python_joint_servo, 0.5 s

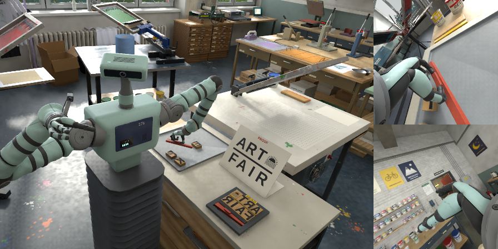R joints 30 82 29 132 65 -83 147, 394 -346 678, 88 48 3, 44 -82 35, 81, tips 13 -10 103, 18 89 104, 3 90 105. L joints -3 112 -101 128 -92 25 17, -151 441 65, -5 1 -100, 85 53 -4, 22, tips 13 -15 91, 14 -63 91, 5 -37 53. Torso joints 363. Base. Camera 1043 -560 1083, -65 58 -49, 63 77 9
right.servo_j([0.516, 1.429, 0.514, 2.312, 1.135, -1.444, 2.573])
right.gripper.move(0.081)
right.move_thumb(0.013, -0.010, 0.103)
right.move_index(0.018, 0.089, 0.104)
right.move_middle(0.003, 0.090, 0.105)
left.servo_j([-0.052, 1.961, -1.762, 2.229, -1.607, 0.438, 0.304])
left.gripper.move(0.022)
left.move_thumb(0.013, -0.015, 0.091)
left.move_index(0.014, -0.063, 0.091)
left.move_middle(0.005, -0.037, 0.053)
torso.move(0.363)
base.move(0.000, 0.000, 0.000)

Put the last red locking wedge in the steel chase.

left.servo_j([0.106, 2.027, -1.622, 2.221, -1.112, 0.744, 0.172])
left.gripper.move(0.007)
left.move_thumb(0.014, -0.023, 0.089)
left.move_index(0.015, -0.055, 0.089)
